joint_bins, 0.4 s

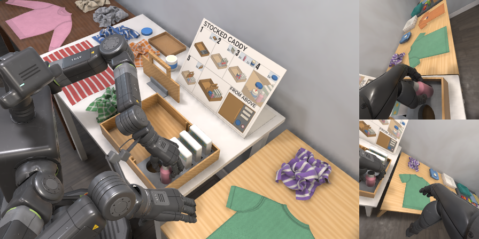R joints 47 119 -7 119 113 -71 23, 359 -403 1076, 0 0 -100, 100 0 0, 96, tips 15 -12 123, 21 106 124, 4 106 125, -13 107 122, -28 104 102. L joints 119 -5 -91 94 74 -69 68, 419 -204 936, 0 0 -100, -80 60 0, 33, tips 15 -21 124, 24 -68 125, 6 -71 126, -10 -43 56, -22 -42 51. Torso joints 175. Base. Camera 281 -717 1805, 22 62 -76, 94 -33 1

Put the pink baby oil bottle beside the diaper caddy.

128 128 128 128 128 128 128 255 128 128 128 128 128 128 128 128 128 128 128 128 128 128 128 128 128 128 128 128 128 128 136 128 135 128 128 120 128 128 122 128 128 128 131 128 130 130 128 128 128 128
